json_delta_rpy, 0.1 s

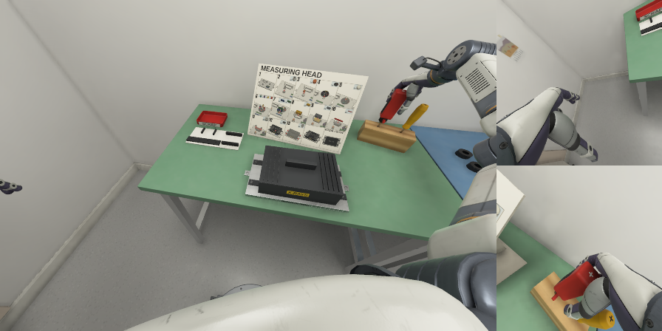R 587 -724 173, 2 2 -100, 93 -38 1, 72, tips 15 3 124, 24 90 126, 6 90 125, -10 40 66, -21 40 59. L 395 455 188, 0 1 -100, -98 -20 0, 96, tips 15 12 123, 23 -106 124, 7 -106 126, -10 -41 66, -22 -39 59. Base. Head -13 49. Camera 126 -18 509, 64 -15 -76, -23 -97 0

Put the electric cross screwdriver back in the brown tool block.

{"right": {"position": {"x": 0.0, "y": -0.3, "z": 10.1}}}
